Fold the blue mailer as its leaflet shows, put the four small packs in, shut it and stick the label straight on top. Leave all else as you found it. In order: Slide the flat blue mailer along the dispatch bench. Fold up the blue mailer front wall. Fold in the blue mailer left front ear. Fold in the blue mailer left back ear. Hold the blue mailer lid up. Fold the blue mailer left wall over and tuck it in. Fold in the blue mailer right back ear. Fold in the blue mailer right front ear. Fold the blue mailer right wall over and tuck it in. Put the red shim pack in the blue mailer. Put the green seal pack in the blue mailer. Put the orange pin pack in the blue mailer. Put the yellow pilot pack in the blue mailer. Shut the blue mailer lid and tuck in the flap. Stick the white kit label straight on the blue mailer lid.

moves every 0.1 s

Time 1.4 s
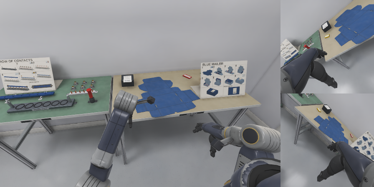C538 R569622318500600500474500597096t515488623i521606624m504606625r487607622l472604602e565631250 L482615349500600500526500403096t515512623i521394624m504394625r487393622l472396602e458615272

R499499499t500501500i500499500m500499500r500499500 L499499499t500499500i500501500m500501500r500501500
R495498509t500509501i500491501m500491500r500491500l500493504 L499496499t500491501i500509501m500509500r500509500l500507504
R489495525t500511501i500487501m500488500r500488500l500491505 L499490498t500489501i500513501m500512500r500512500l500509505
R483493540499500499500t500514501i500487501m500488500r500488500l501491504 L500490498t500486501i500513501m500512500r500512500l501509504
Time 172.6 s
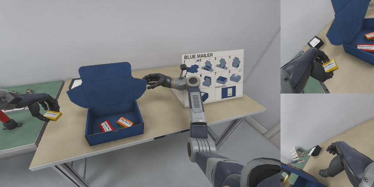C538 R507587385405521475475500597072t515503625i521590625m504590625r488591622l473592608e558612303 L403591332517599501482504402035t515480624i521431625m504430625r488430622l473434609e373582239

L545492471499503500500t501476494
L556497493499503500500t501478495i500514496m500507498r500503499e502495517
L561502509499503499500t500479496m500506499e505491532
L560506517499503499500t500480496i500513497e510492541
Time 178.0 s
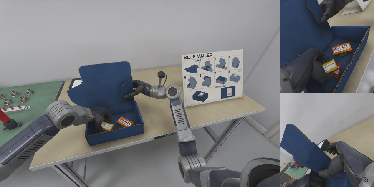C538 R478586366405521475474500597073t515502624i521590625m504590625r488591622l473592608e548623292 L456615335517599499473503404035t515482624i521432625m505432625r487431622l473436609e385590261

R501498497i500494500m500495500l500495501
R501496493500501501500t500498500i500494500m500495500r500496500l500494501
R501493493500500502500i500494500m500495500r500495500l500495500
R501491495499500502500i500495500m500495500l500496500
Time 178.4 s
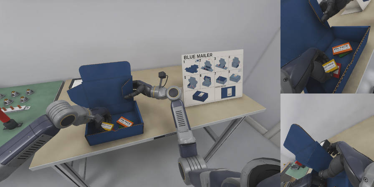C538 R478584364405520475475500597069t515499624i521583625m504585625r488586622l473585609e548623291 L456615335517599499473503404035t515482624i521432625m505432625r487431622l473436609e385590261

R501488497499500503500i500495500m500495500r500495500l499496500
R501487497499500503500i500495500m500495500r500495500l499496500
R501486496499500503500i500495500m500495500r500495500l500496500
R501487495499500503500i500495500m500495500r500495500l500496500
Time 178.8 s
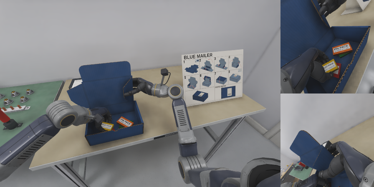C538 R479579363404515475475500597063t514499624i521577625m504578625r488580622l472580609e548623291 L456615335517599499473503404035t515482624i521432625m505432625r487431622l473436609e385590261

R501489496500500503500i500495500m500495500r500495500l500496500
R501490496500500503500i500496500m500495500r500495500l500496500
R501492496499500502500i500496500m500495500r500495500l500496500
R501495496i500496500m500495500r500494500l500495500
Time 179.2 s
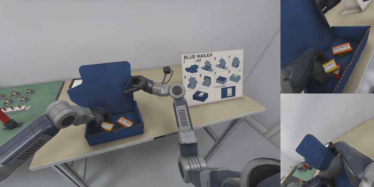C538 R479574361404511475475500597058t515499624i521572625m504572625r488574622l473575609e548623292 L456615335517599499473503404035t515482624i521432625m505432625r487431622l473436609e385590261

R502497496i500496500m500495500r500494500e504500499
R502499496i500498500m500495500r500494500l500495500e504501498
Ri500501500m500498500r500494500l500495500
Rt501515501i500495499m500497499l500495500
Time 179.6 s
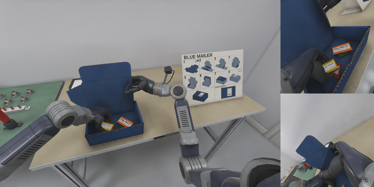C538 R480574359404511475475500597055t514498624i521569625m504568626r488568622l473570609e549623291 L457615335517599499473503404035t515482624i521432625m505432625r487431622l473436609e385590261

Rt502529500i500488497m500495498r500496499
R500500499t503539496i500483495m500492496r500494498
R500503499t502530496r500493498
R500507500t501524493i499477493m500485497r500496499l500494500
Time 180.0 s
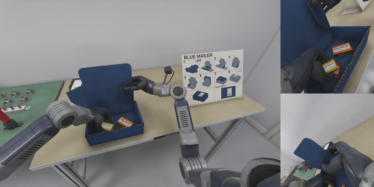C538 R480574359404511475475500597016t516529623i521559623m504561622r488562621l473566609e549623291 L457615335517599499473503404035t515482624i521432625m505432625r487431622l473436609e385590261

R501510500t500514495i499479494m500487499l500487500
R501511499t500511496i498482495m501488499r500498500l500487500
R500509500500500500500t499515495i497482494m501489499l500488500
Rt498520493i495483494m501490498l501495499
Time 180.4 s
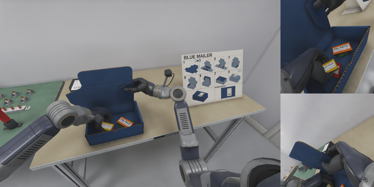C538 R480576359404510475475499597005t519530622i522549623m504552623r488559620l472555610e548624289 L456615335517599499473503404035t515482624i521432626m505432625r487431622l473436609e385590261

Rt498523492i498482493m500489497r500498500
Rt498527490i498482492m500489496l502496498
R498507499t498528489l501498499 L500507499t501484497i500509498m500504499
Rt498529489m503489495r500498500 L500504499t500495500i500503500m500501500r500501500
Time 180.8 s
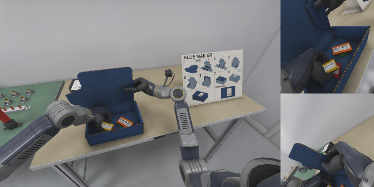C538 R480576360404509475475499597004t518528624i521545624m502548625r487557620l473552609e548624289 L456615335517599499473503404035t515482624i521432626m505432625r487431622l473436609e385590261

L500500499t500501500i500499500m500499500r500499500l500499500
Rt497530488i497485492m503489494l500499500 Lt500502500i500498500m500498500r500498500l500497500
Ri497486493r501498500 L500499499t500503500i500497500m500496500r500496500l500496500
L500492499t500504500i500496500m500495500r500495500l500495500
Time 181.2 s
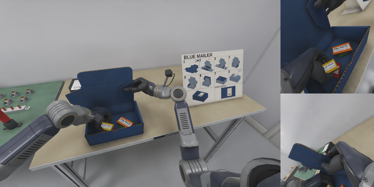C538 R481576359404509475475499597003t518527624i521545624m503547625r487556621l473552610e548624289 L456615335517599498474503404039t515484624i521430626m505430625r487430622l472435609e385590261

L500483499t500510500i500486500m500486500r500488500l499483500
Rt496530489m501488493r500498499 L502473497t500506500m500488500r500488500l500484500e497483508
L503464494t500503500l501488500e497478510
L499455486500500499500t500499500i500497499l501494499e495476506
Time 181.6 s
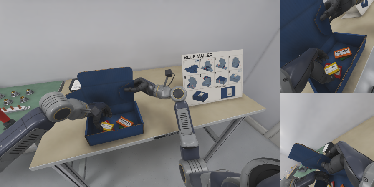C538 R481576359404509475475499597003t518528624i521545624m504548625r488553620l473553610e548624289 L457603333517599499474503404060t515491624i521417626m505416625r487417622l472417610e384583264

L491452478500500498500e490478496
Rt495530488i497487493m502487492 L476466467500498495500e483495473
L461484459499497491500l500499500e480517449
L452496458499496487500e486534434
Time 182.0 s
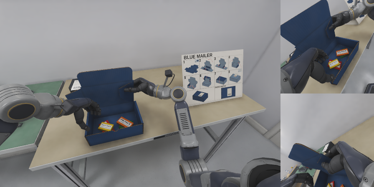C538 R480576359404509475475499597003t517528624i522545624m503548625r488553620l473553610e548624289 L448589320524597499477505403060t515490624i521416625m505416625r487416622l473414609e377581252

Rt494529489i497487494m502486491 L447501462499495485500e497541430
L443502473498493481500e508541436
L441500487498491476500e515536452
L444498503499490472500e516529473
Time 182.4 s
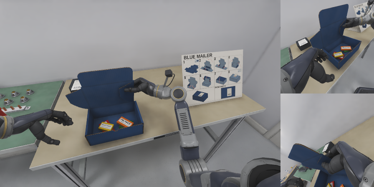C538 R481576360404510475475499597003t517528624i521545624m504547625r488553620l473553610e548624289 L425588309551586502489509401060t515490624i521416625m505416625r487416622l473414609e379599226

L449498515499489469500e514522491
Ri498488494m501485490 L454498525499488469500e511515504
L460498533499489470500e507509513
L472498544499490475500e502501524
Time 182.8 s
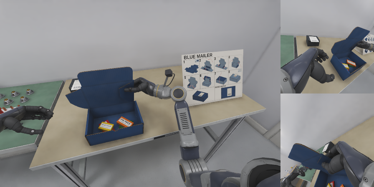C538 R481576360404509475475499597003t516528624i520545624m504547625r488553620l473553610e549624289 L405585319583554513510508401060t515490624i521416625m505416625r487416622l473414609e384605226

L483498555499492480500e499495533
L495497560499494485500
Rt494529489m501484489 L504498561499494488500
L513498557499495490500
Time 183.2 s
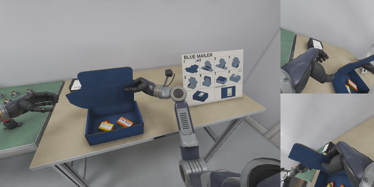C538 R481576359404509475475499597003t516528624i520545624m505547625r488553620l473552610e549624289 L402583345593531521521502402060t515490624i521416625m505416625r487416622l473414609e384602242

L520498548500495491500
L526497527501496493500e509504514
L529497505501498495500e507510499
Ri499489495 L525497492501499497500e506512491
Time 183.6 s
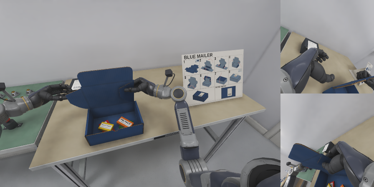C538 R481576359404509475475499597003t515528624i520545624m504547625r488553620l473552610e548624289 L412582357595520525525500403060t515490624i521416625m505416625r487416622l473414609e388603249

L518499487
L511500484
Ri498492496 L506501483
L505501485
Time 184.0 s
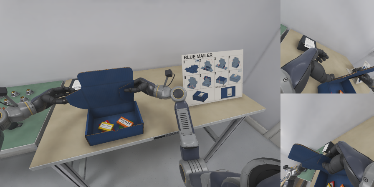C538 R481576359404509475475499597003t515527624i522544623m504547625r488553620l473552610e548624289 L417582351595519526526500403058t515489624i521416625m505416625r487416622l473414609e390608244

L507502487500501501500
L508502488
Ri498494497 L509502490t500503500
L511502492500500501500t500504500
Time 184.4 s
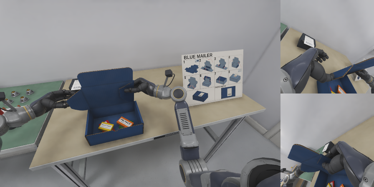C538 R481576359404509475475499597003t515527624i522544623m504547624r488553620l473552610e549624289 L420583346595519525525500403057t515488624i521416625m505416625r487416622l473414609e391611240

L512502493
L515502494t500505500e501503494
L519503495499500501500e502504495
L523504497t499504500e505505498
